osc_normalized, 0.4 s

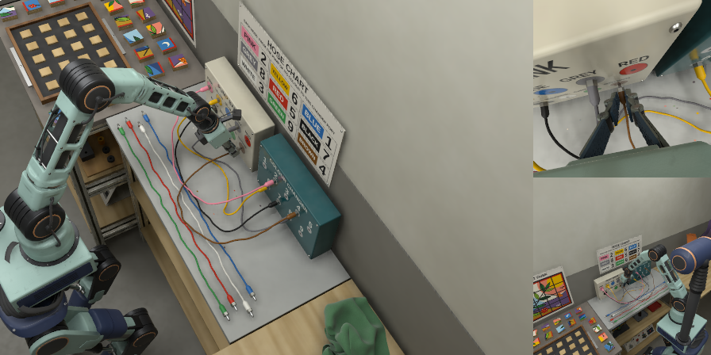R 612 20 72, 41 -4 -91, -9 -100 0, 14. Base. Camera -12 -875 1543, 37 42 -83, 81 -58 6

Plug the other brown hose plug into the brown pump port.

[0.018, -0.001, 0.000, -0.003, -0.008, -0.001, 0.99, 0.000, 0.000, 0.000]
